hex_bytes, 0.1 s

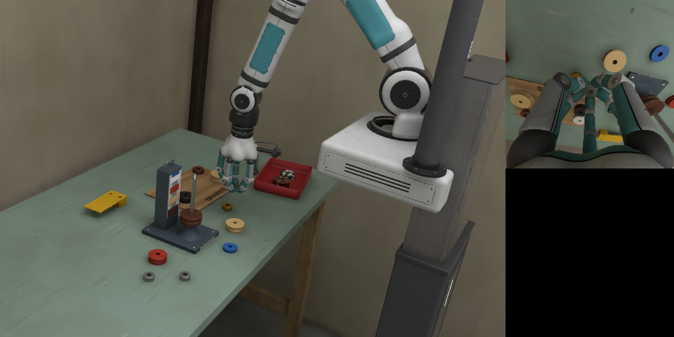R 35 686 1406, 0 100 0, -92 0 -40, 21, tips 0 -18 147, 17 -6 146, 11 15 146, -11 15 147, -17 -6 147. Camera 789, 5 41 91, 99 -12 0

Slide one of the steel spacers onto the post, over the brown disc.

8478B371A8007FD7A1F64800800800800800800800800800800800800800800800
